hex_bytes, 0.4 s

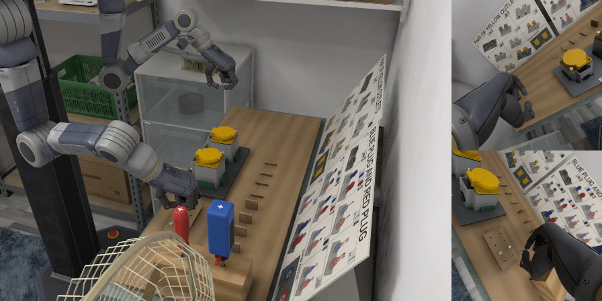R -110 655 745, 1 100 0, 98 -1 19, 0, tips 18 34 107, 19 53 108, 6 43 71, -10 40 63, -21 39 57. L -20 580 1220, 0 100 0, -95 0 32, 6, tips 18 -32 107, 18 -62 108, 6 -44 74, -10 -40 66, -22 -39 59. Base. Camera 743, -1 55 83, 100 1 0

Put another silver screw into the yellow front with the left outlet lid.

9C39695068048156FEFFF800800800800800800800800800800800800800800800800800800800800800EF0800800800800800800800800800800800800800800800800800800
